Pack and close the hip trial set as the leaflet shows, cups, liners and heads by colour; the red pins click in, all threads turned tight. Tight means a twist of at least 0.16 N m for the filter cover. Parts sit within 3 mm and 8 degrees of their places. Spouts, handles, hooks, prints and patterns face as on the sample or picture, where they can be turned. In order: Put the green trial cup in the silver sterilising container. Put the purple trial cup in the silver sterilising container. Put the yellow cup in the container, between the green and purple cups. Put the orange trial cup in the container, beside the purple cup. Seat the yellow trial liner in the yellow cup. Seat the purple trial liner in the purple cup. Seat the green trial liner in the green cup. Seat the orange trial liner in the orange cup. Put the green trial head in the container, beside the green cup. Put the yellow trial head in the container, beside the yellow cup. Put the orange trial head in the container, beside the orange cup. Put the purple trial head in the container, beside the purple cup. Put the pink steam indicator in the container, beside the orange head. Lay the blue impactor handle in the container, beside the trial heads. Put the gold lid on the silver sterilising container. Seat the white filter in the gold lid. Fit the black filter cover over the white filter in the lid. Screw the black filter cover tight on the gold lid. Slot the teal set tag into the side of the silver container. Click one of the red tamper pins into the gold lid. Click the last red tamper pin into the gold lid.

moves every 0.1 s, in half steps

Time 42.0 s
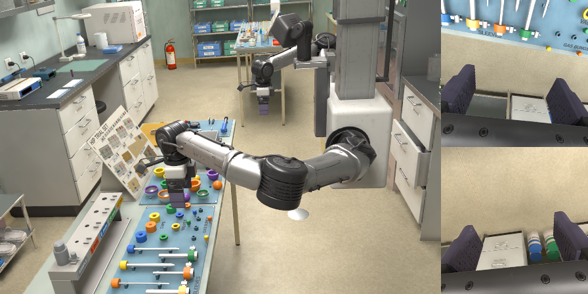C524 R535662694500600500509500600094e608605729 L461653508500600500509500600094e525618458

hold
B500500503
B500500511
B500500523
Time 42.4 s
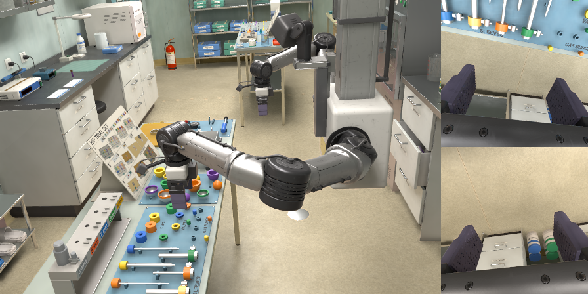C524 R533662693500600500507500600094e606605729 L463653505500600500507500600094e527618458

B500500536
B500500548
B500500557
B500500565
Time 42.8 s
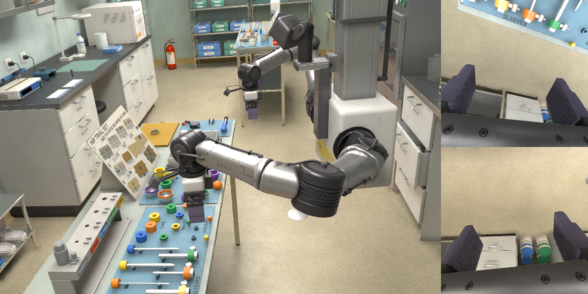C524 R518662682500600500493500600094e588605729 L475653486500600500493500600094e543618449

B500500572
B500500578
B500500581
B500500582
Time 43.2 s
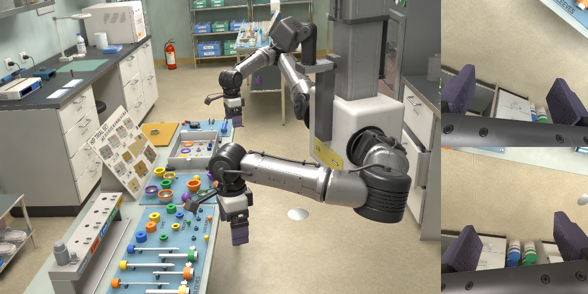C524 R499662662500600500471500596094e557605723 L500653461500600500471500596094e574618440

B500500582
B500500580
B500500575
B500500569
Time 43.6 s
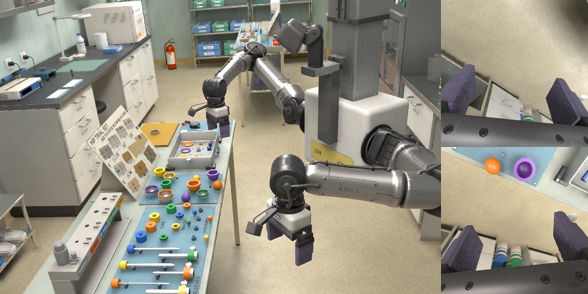C524 R484662637500600500450500587094e527605710 L530653442500600500451500587094e607618438

B500500563
B500500553
B500500543
B500500532
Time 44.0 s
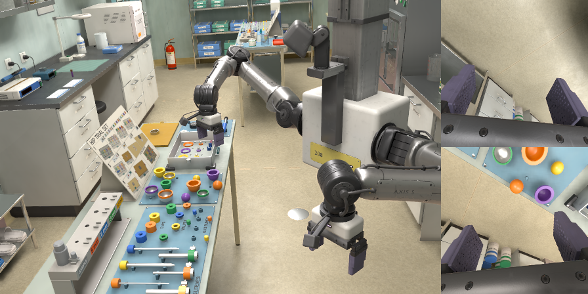C524 R478662620500600500438500579094e508605696 L552653433500600500438500579094e631618441

B500500520
hold
hold
hold
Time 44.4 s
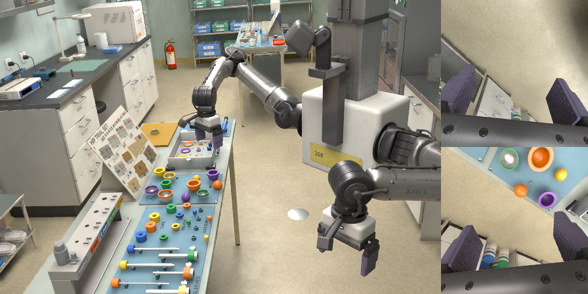C524 R477662617500600500436500577094e504605693 L555653432500600500437500577094e636618442

hold
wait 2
R499502502500502500500
R496504505500506500500e501508506
R494510508498512499500e500518510
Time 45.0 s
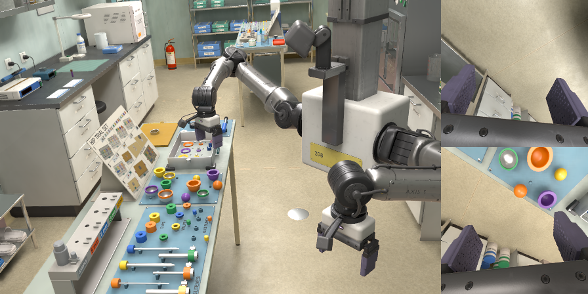C524 R476662617500600500438500578094e504605693 L555653432500600500437500577094e635618442

R491514511496520499500e502528514
R489520514496526499500e501538518
R489526514497530498500e498544519
R487532513495532496500e495550516
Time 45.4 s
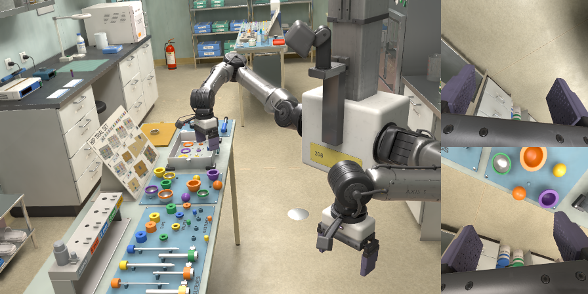C524 R474666620501600497452503588094e504612697 L555653432500600500437500577094e635618442

R485538509495536496500e492556514
R485542503495538496500e487562510
R486546499498538496500e482564503
R486546492499536494500e479564501
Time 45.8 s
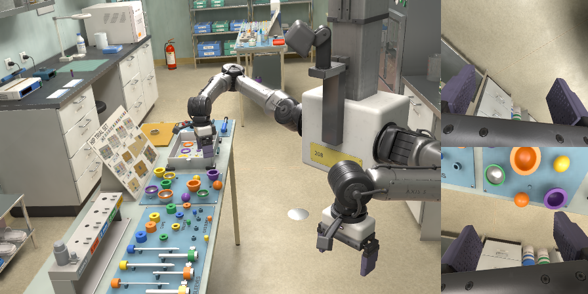C524 R471675621503600493477507597094e502624699 L555653432500600500437500577094e635618442

R488546486501536496500e473562492
R489544478502534497500e468558485
R490542474502532497500e466548478
R490538471504528498500e466542478
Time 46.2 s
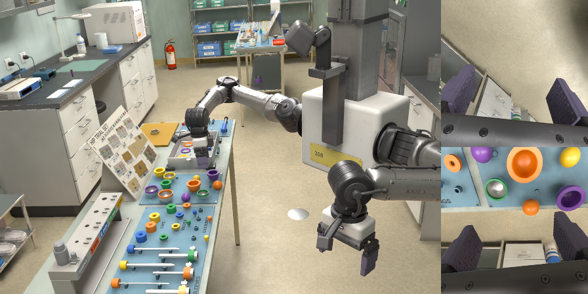C524 R469684617504600494501506600094e496636696 L555653432500600500437500577094e635618442

R491534470504526501500e466536473
R491528470506524502500
R491522473506520502500
R492518475505516504500e476518476
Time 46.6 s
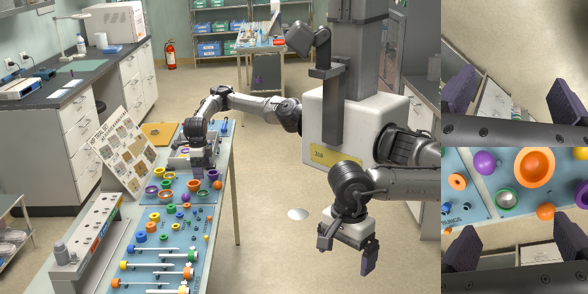C524 R467690611503600497518502598094e489643691 L555653432500600500437500577094e635619442

R493514479505514504500e479506478 Le499496502
R495510483505510504500e482502483
R496506486503508502500e486502486
R498502493502506501500
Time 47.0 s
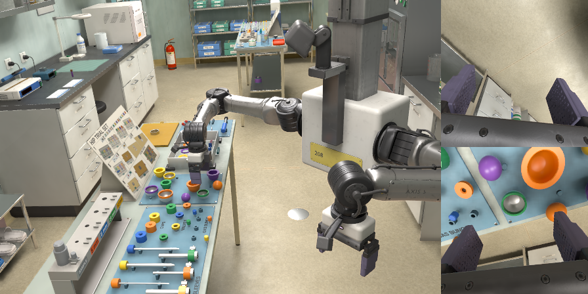C524 R466692607500600500526500597094e486644687 L555653432500600500437500577094e635618442

hold
hold
R500500500
R500500500500500500466
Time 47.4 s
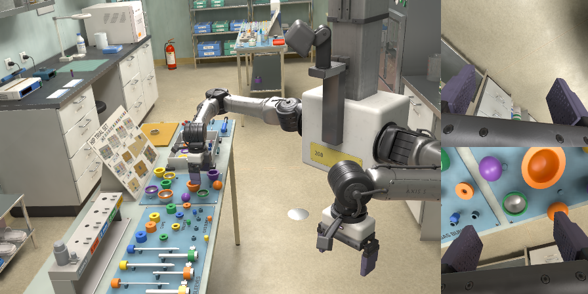C524 R466692607500600500527500596094e485644687 L555653432500600500437500577094e635618442

R500510500
R500526500500498500500
R500540500
R501544498
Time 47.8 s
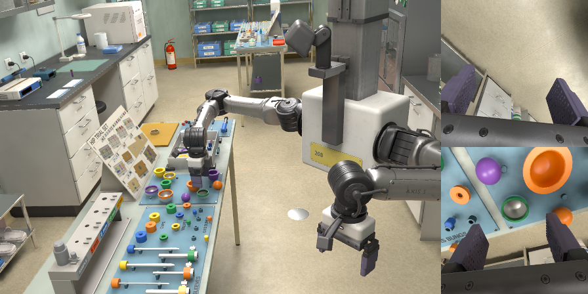C524 R466697607500600500526500597077e485645686 L555653432500600500437500577094e635618442

R500536500
R500526500
R498514499
hold
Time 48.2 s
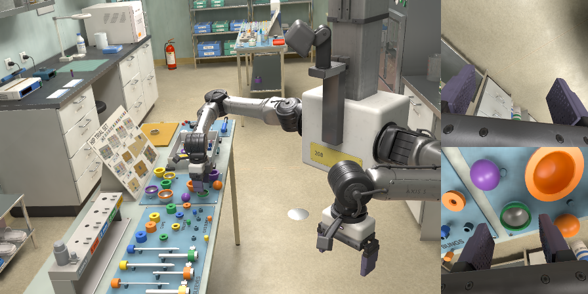C524 R466703607500600500526500597060e485646686 L555653432500600500437500577094e635618442

R500500500
hold
hold
R502508501
R503522502
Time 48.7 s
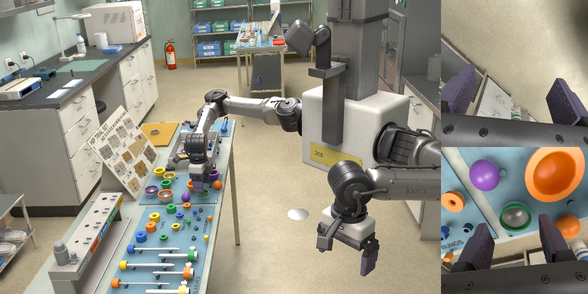C524 R466704607500600500526500597060e485646686 L555653432500600500437500577094e635618442

R503532502
R500534503
R500530500
R500522500502500501500
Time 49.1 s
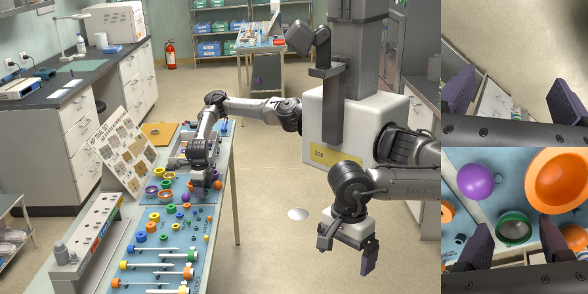C524 R466710607500600500526500597060e485648686 L555653432500600500437500577094e635618442

R500512500
hold
hold
R500500500499500502475
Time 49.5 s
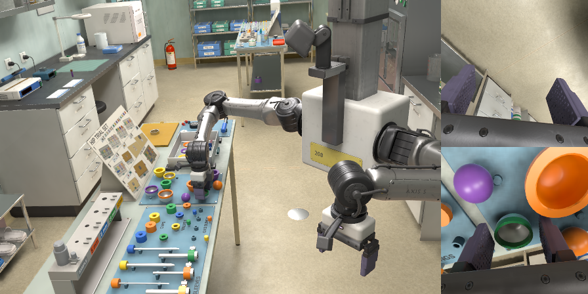C524 R466711608500600501526500597060e484648685 L555653432500600500437500577094e635618442

hold
hold
hold
hold
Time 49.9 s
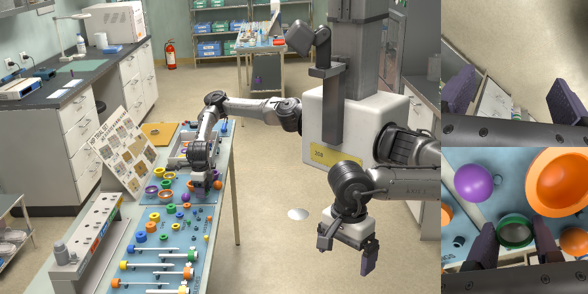C524 R466711607499600500526500596045e485648686 L555653432500600500437500577094e635618442

hold
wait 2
R500482500
R499460504
R492434519
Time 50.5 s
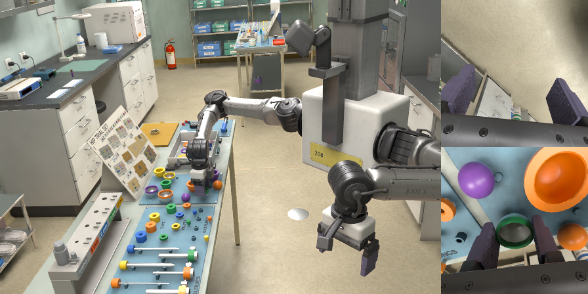C524 R466709607499600500526500597045e485647686 L555653432500600500437500577094e635618442

R484422539501498498500
R475426564501496498500
R467442583500494500500e554472554
R462462595500494500500e559478555
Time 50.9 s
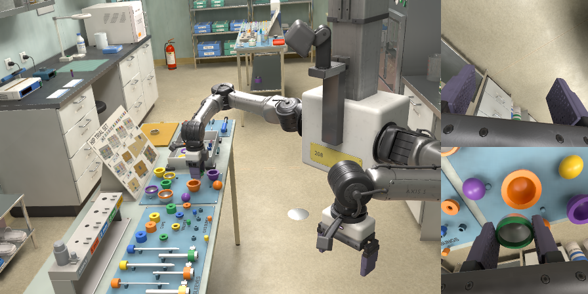C524 R461693619499600500524500597045e494641695 L555653432500600500437500577094e635618442

R460478601500494500500
R459488603500494500500
R459496606500494500500
R459498606500492500500
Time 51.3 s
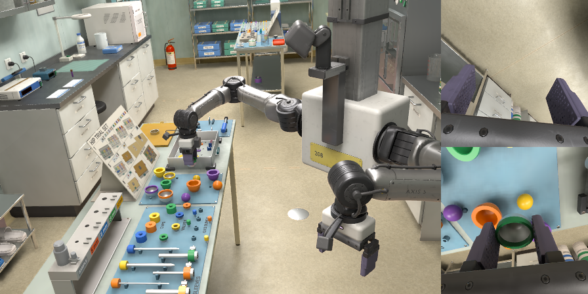C524 R453690640500600500519500598045e506637703 L555653432500600500437500577094e635618442

R459500606502492501500e541490522
R459502603502494501500e530498516
R459504606502494501500
R459508603500494500500
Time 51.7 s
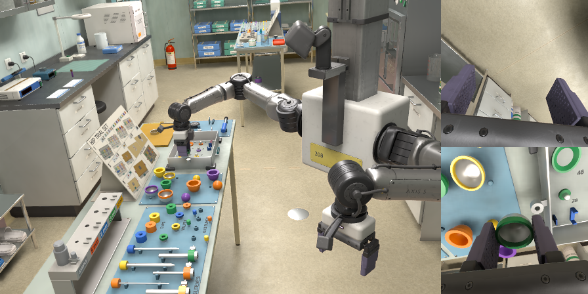C524 R445690662500600500514500599045e513635707 L555653432500600500437500577094e635618442

R460518601500494500500
R465528589502494501500
R470540576502494501500
R481548549
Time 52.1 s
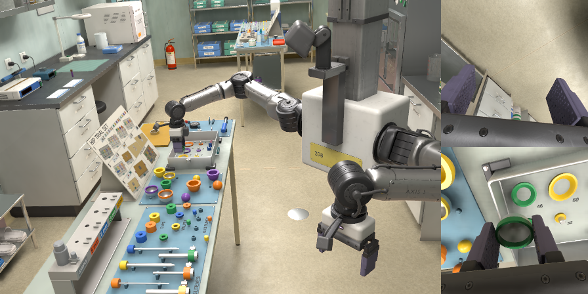C524 R438696681500600500510500599045e514635708 L555653432500600500437500577094e635618442

R490548525
R497538508
R499524502
R498510499
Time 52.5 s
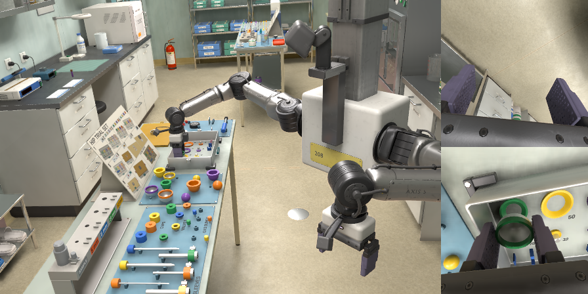C524 R437704685500600500510500600045e513635707 L555653432500600500437500577094e635618442

hold
hold
hold
R500510500
R498522499
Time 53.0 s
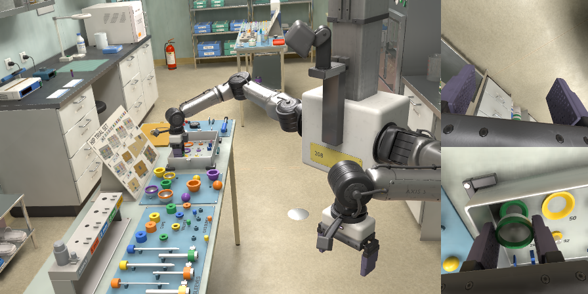C524 R437705685500600500510500600045e512635707 L555653432500600500437500577094e635618442

R498526499
R500524500
R500518500
R500512500
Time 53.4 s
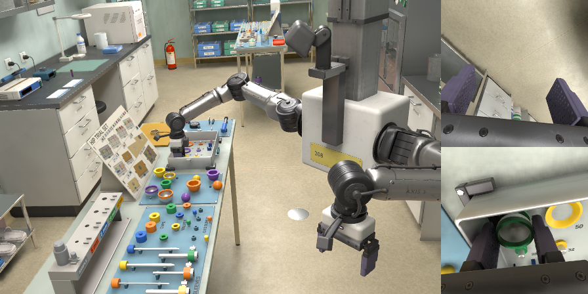C524 R437710684500600500510500600045e511636706 L555653432500600500437500577094e635618442

R500506500
hold
hold
hold
R500500500501500498510
